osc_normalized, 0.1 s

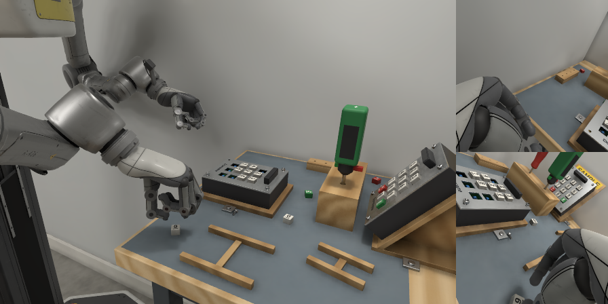R 343 -258 916, 9 -1 -100, 99 -14 9, 9, tips 17 32 123, 18 69 124, 7 47 80, -11 43 71. L 395 81 980, 21 -69 -69, -92 -38 9, 3, tips 17 -36 122, 18 -65 124, 7 -47 81, -11 -44 71. Base. Camera 362 -742 1230, 15 92 -36, 99 -16 1

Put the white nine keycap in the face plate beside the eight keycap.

[0.000, -0.001, -0.018, 0.000, 0.000, 0.000, 0.82, 0.000, 0.000, 0.000, 0.000, 0.000, 0.000, 0.000, 0.000, 0.000, 0.000, 0.000, 0.000, 0.000, 0.000, 0.000, 0.000, 0.000, 0.000, 0.93, 0.000, 0.000, 0.000, 0.000, 0.000, 0.000, 0.000, 0.000, 0.000, 0.000, 0.000, 0.000, 0.000, 0.000, 0.000]
